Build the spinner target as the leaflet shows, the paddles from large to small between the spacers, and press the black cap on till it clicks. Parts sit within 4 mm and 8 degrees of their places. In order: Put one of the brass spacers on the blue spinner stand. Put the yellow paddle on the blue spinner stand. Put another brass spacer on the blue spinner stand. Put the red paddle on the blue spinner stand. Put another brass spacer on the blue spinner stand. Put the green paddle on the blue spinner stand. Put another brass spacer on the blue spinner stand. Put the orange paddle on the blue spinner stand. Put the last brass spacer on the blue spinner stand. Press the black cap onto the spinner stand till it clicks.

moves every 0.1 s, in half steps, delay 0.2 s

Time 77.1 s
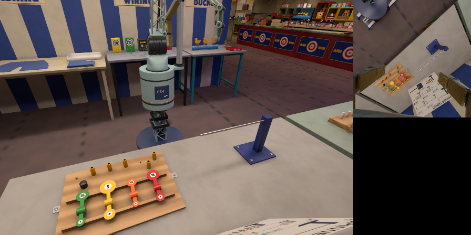C531 R513527424507596474587481454176e478409554

hold
R498502498500504498500
R496502494500510496500
R492506488500520494500
R488510482502532490500
R480514476502544486500
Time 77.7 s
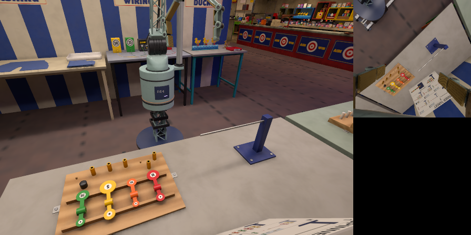C531 R513528423507596474584480449176e478409554

R474516468502554482500
R474514466500560480500
R476516464500562478500
R474516466502562478500
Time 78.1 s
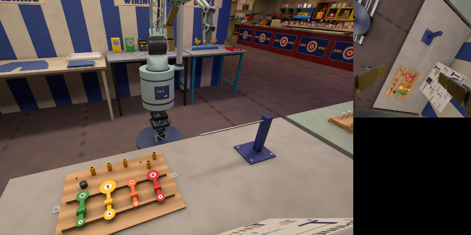C531 R508531418509596473558473423176e477410550

R472518464502562478500
R474518462502560478500
R472516466500560478500
R474516464500560478500
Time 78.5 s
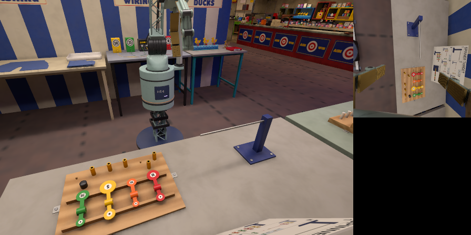C531 R503535410512595471512470405176e474412545

R474518466502560478500
R474518464502560478500
R474516464502560478500
R472516466502560476500
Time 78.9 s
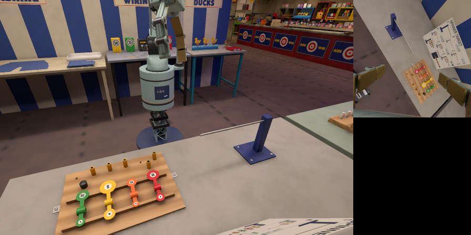C531 R497538402513594468464474411176e472415539

R472518464502560476500
R474516466502556476500
R478514468502552480500
R480514474500542482500
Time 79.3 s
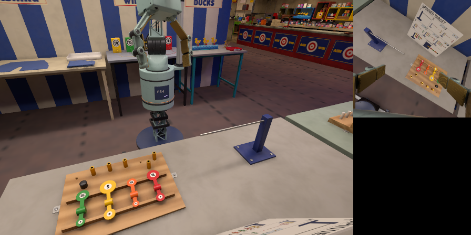C531 R491542395515592464424487436176e470417534

R486510480500532486500
R490504488500522492500
R494502492500512496500
R498502498
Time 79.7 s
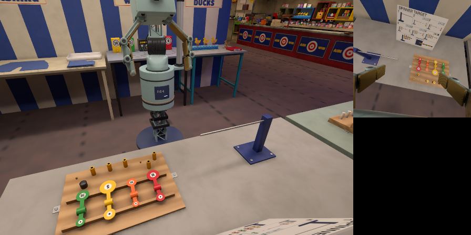C531 R488544390515591462408499461176e468420530

R498500500498502500500
hold
hold
hold
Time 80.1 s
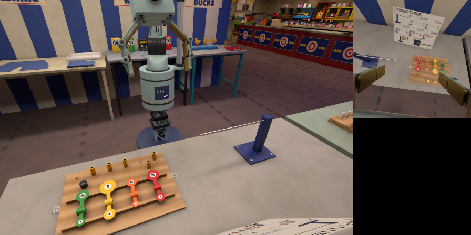C531 R487544389515591461406500465176e467420530

R496514498500500500460
R492534494500500500460
R486566486500502500460
R480588482500504500460
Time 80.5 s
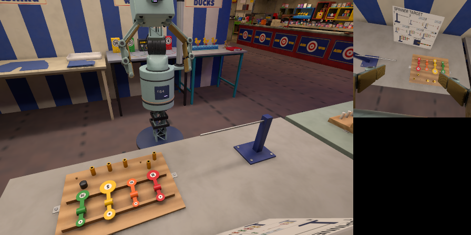C531 R487546389515591461406500465172e467420530

R476602480498504500460
R474606482498504500460
R476608482498506500460
R476610480498506500460
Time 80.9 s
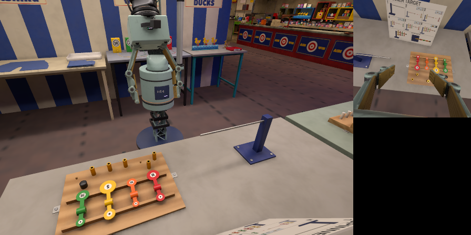C531 R482565385514591461406500467116e466426520

R476610482498504500460
R474608480498504500460
R474608480498506500472
R476604482
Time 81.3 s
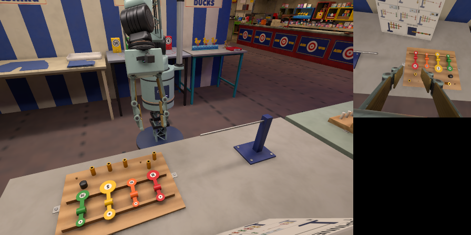C531 R477589381513591460405501470059e465436508

R480596486498504502500
R486584490
R494560496
R498536500498502500500
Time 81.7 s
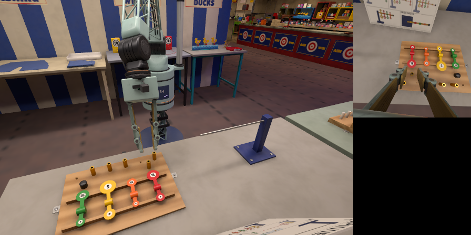C531 R473610377512591460404501473038e462448495

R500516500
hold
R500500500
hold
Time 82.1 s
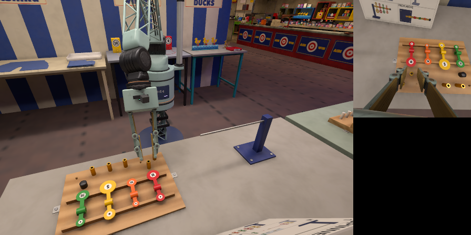C531 R472617377511590459404500474038e462453491

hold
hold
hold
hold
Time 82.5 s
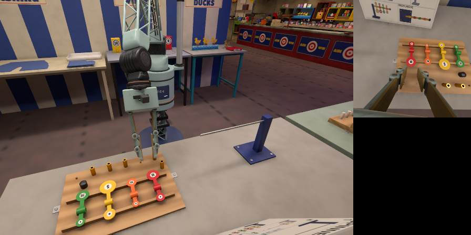C531 R472617377511590459403500474038e462453491

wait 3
R510500500
R524500500
R544500500
R558500500
R552500500498500500500
R536500500
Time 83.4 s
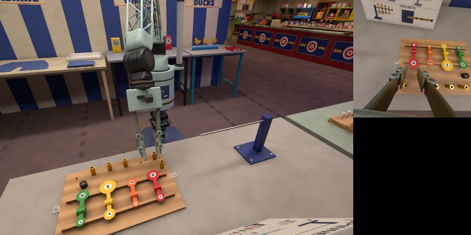C531 R477617377512590459403500474038e465453491

R516500500
hold
hold
hold
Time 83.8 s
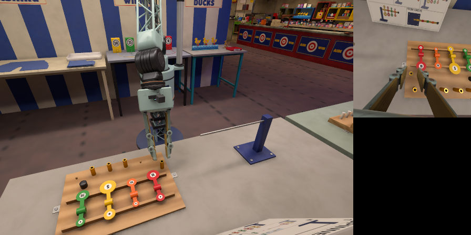C531 R485617377511590458403500474038e470453491

hold
R502510500
R502524500
R502538500
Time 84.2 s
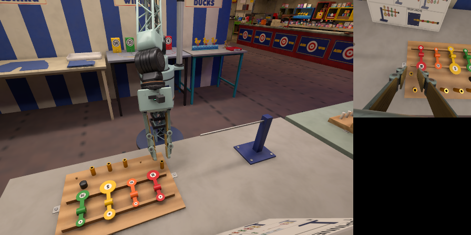C531 R485617377511590458403500474038e470453491

R500542500
R500534500
R500522500
hold
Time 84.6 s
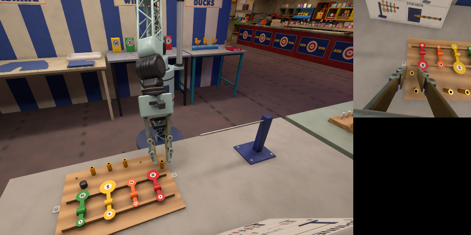C531 R485624377512590458404500474038e470457487

R500504500
hold
R500500500500500500462
hold
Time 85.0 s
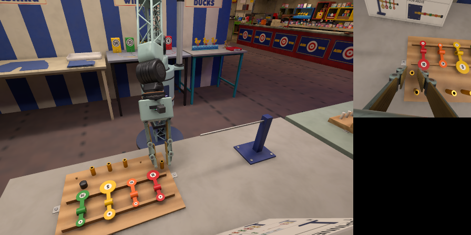C531 R485627377512590458404500474038e471459486

hold
hold
hold
hold
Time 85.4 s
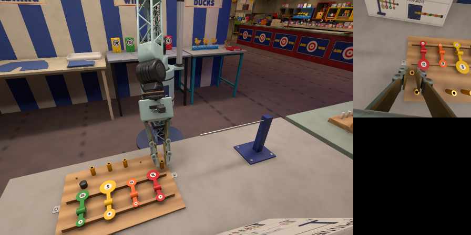C531 R485627377512590458404500474018e471459486

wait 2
R500490500
R500476500
R502458500502500498500
R502448500504500492500
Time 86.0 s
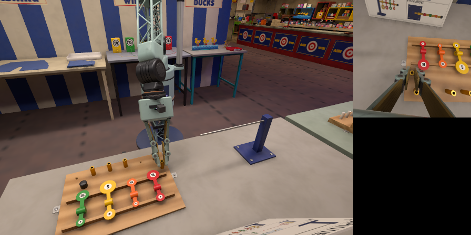C531 R485626377512590458403500474015e471458486

R504454498510500482500
R508466494512500470500
R514476492514498460500
R518474490516498446500
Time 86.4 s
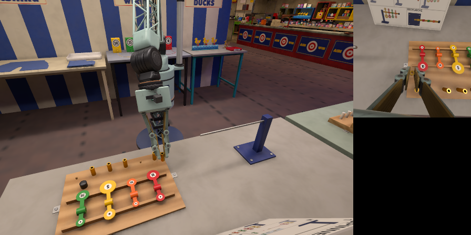C531 R486616377518591462404509475015e468454490

R520470488520498434500
R520472484522498428500
R518470486520498428500
R518470488520498428500
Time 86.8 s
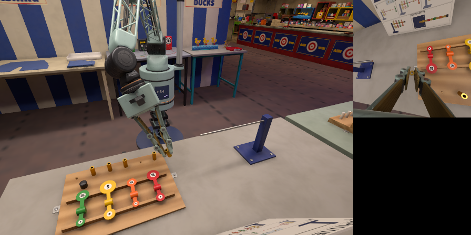C531 R490611375549583474413545480015e456459486

R518470488520500426500
R518470488520500426500
R518472488520500426500
R518472488522502426500
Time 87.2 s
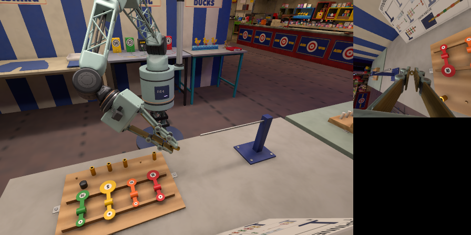C531 R494604372581556485442581491015e441477475

R522474492520502432500
R530480500514502444500
R536486506508502460500
R536494510504500478500
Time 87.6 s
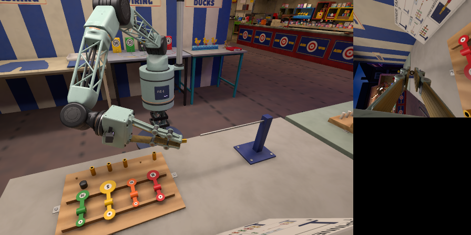C531 R499598371598518491483598506015e433500465

R528498508502500490500
R516502504
hold
hold
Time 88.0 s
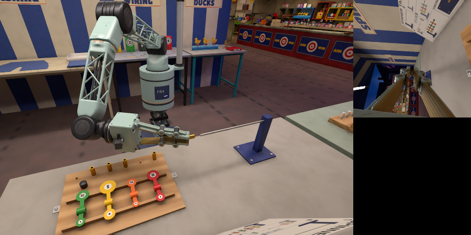C531 R505597372599504490497600509015e435508462

hold
hold
R506500502
R512500506
R520500508
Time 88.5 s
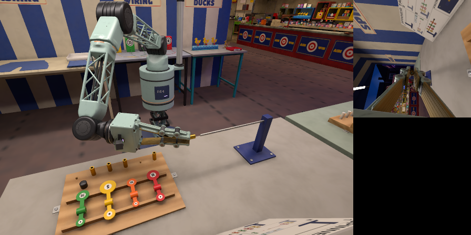C531 R506597372599504490497600509015e435508461

R526500510
R532502510
R536500512
R542500516
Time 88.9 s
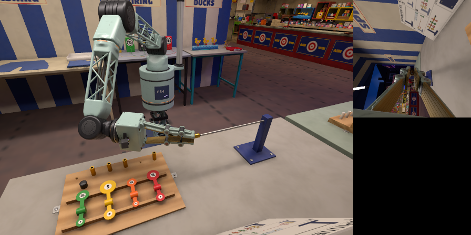C531 R510597374599504490497600509015e438507462

R548498518500498502500
R540500516
R526500510
R512500506
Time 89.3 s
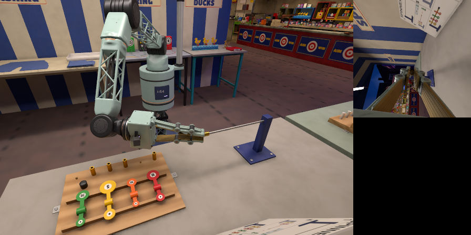C531 R520597377599504490497600509015e444504462

hold
hold
hold
R498500502500500498515
hold
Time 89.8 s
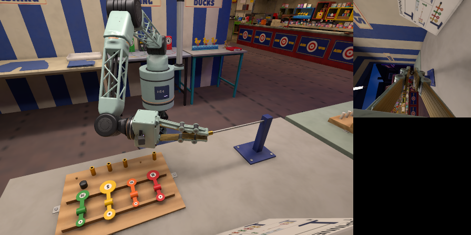C531 R522597378599505490496600509015e446503462

R498500502500500500500
hold
R500500498
hold
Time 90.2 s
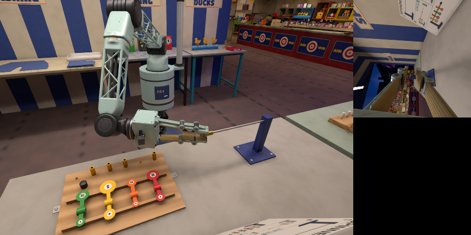C531 R522597379599504490497600509030e446503462

hold
hold
R484500502
R464500502
R434500498496500508500
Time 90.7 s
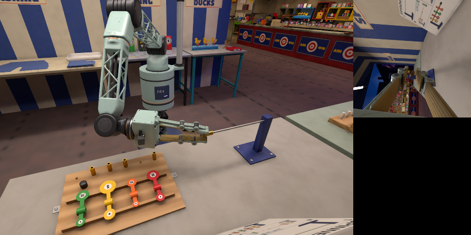C531 R522597378599504490497600509030e446503462

R416506488490500520500
R404510474482500534500
R406516460476502548500
R408518454474502556500
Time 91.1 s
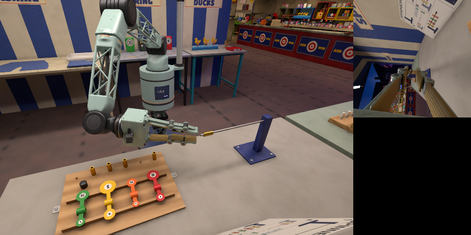C531 R509597378599510490491599505030e438501464

R408518452472504560500
R408522448472504562500
R408518450470504562500
R408520448470506562500
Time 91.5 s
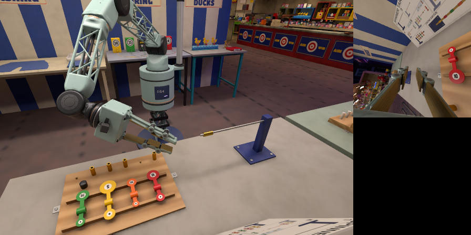C531 R490602368590540484458590487030e432491469

R408520448470506562500
R408518448472506564500
R408518448472506564500
R408516450470506564500
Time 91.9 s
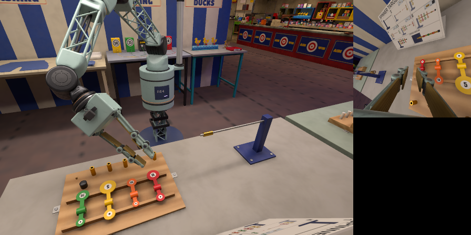C531 R470606358568567471427562471030e432480475

R412520452470508562500
R426526460474508552500
R446532472482506540500
R470534484490504526500
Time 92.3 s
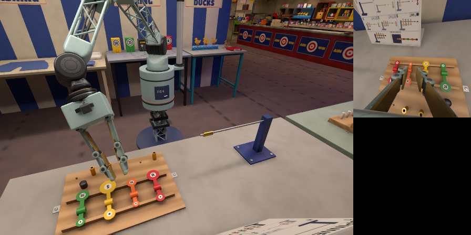C531 R450610347537581454409521464030e436472479

R492528494496504514500
R500516498
R502506500
hold
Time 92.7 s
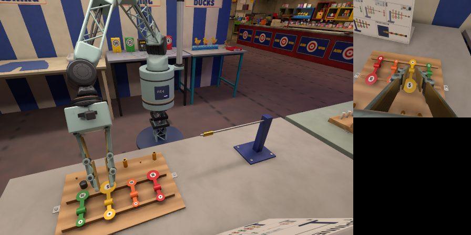C531 R442617343522582447407502464030e439473478

hold
R502512500
R502526502
R504542500
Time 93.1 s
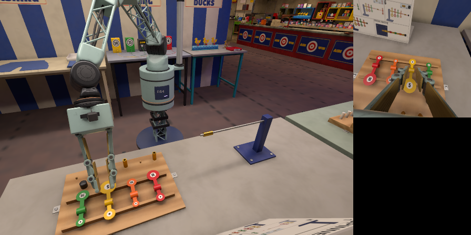C531 R443618343520582447406500465030e440473478

R504546500498502500500
R502538500
R500522500
R498506500
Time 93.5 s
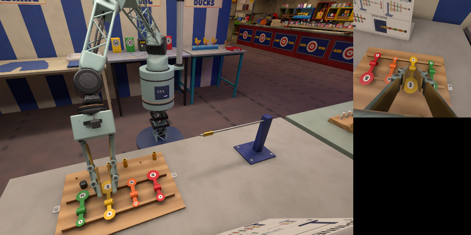C531 R443625343520582446406500465030e440477475

R500504500
hold
R500500500500500500470
hold
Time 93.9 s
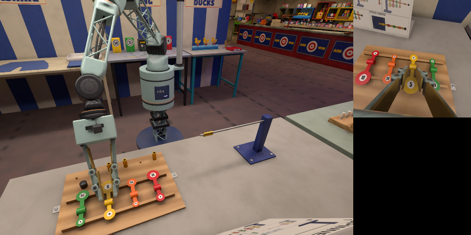C531 R443628343520582446406500466030e440479474

hold
hold
hold
hold
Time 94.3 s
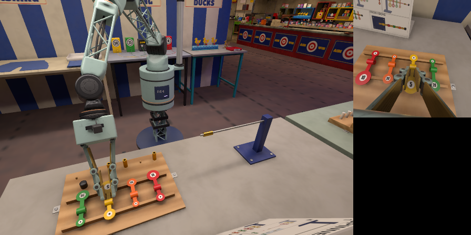C531 R443628343520582446406500466013e440479474

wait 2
R500490500
R504476502
R516458510
R534444520502500502500
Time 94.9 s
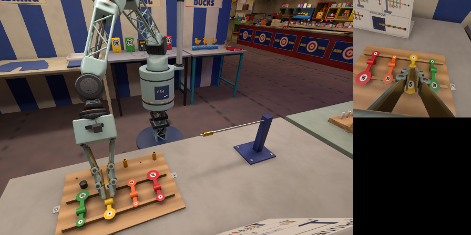C531 R443627343520582446406500466011e440478474

R562442538504500502500
R584448550506500502500
R596454558508498504500
R600452560508498502500
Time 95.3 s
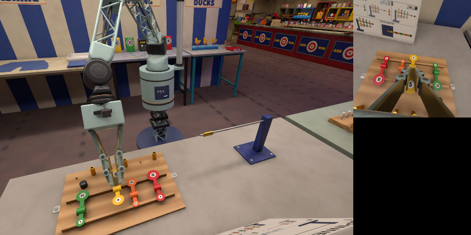C531 R452616348519582446406500466011e445469480

R600452560508498500500
R600452560508498500500
R600454558508498502500
R602452560508498502500
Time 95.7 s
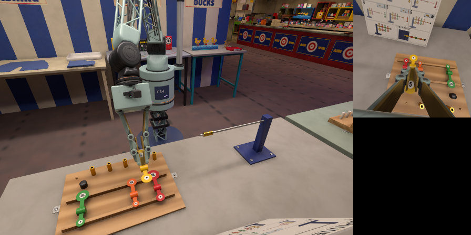C531 R473606361518584449406499466011e458455489

R602454558508498500500
R598456558508500500500
R590462550
R582474542506498500500
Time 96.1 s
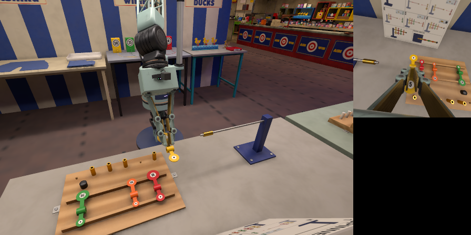C531 R494596373517586452406499466011e471444499

R562486528
R542496516
R520498508
R508500502
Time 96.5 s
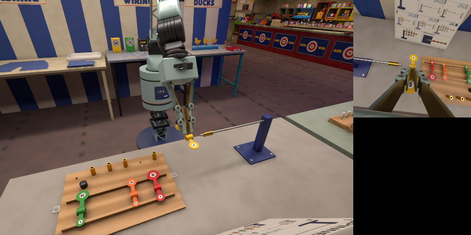C531 R509591381516587454406499466011e480438506

R502500500
hold
hold
R506498502
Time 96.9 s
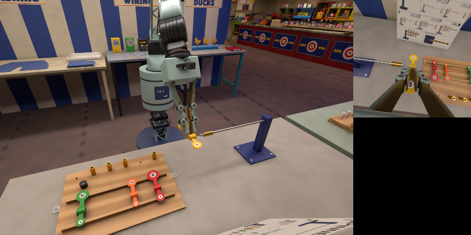C531 R511591381517588455406500465011e481438507

R512496504
R520496506
R526496508
R532498512
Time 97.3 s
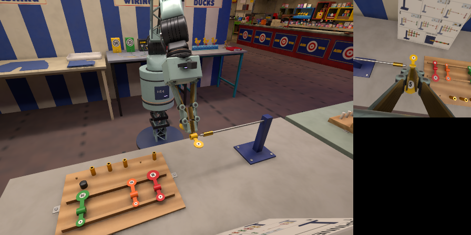C531 R513590382517587455406500465011e482438507

R540498516
R556500522
R568500528
R580498532
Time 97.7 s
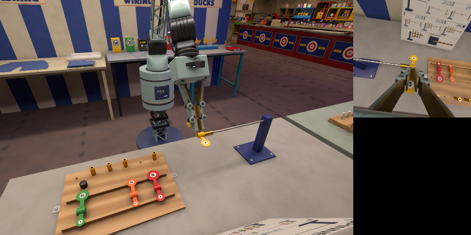C531 R520590384517587454406500465011e485437508

R588498534
R592500536
R592500536
R592500536
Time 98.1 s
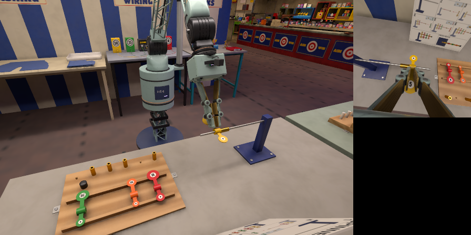C531 R537590391516588455406500465011e494437512

R592500534
R592500534
R590500534
R582500532
